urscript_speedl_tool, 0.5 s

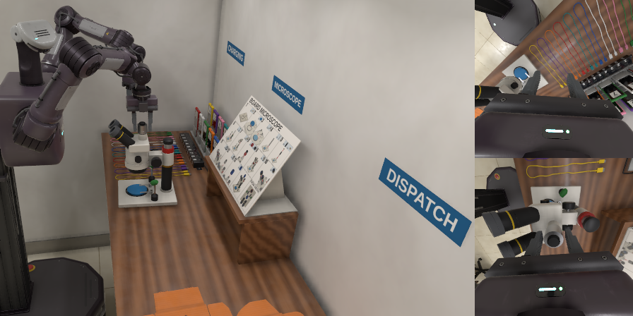R -295 634 1443, 3 100 0, 94 -3 33, 45. L -376 617 1670, -1 100 0, 41 0 91, 54. Base. Camera 942, 5 45 89, 99 -11 0

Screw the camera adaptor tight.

speedl(in_tool([-0.001, 0.000, -0.001, 0.01, 0.00, -0.02]), a=5) # right
rq_move(209) # right
speedl(in_tool([0.000, 0.000, 0.000, 0.00, 0.00, 0.00]), a=5) # left
rq_move(130) # left
set_base([0.000, 0.000, 0.000])
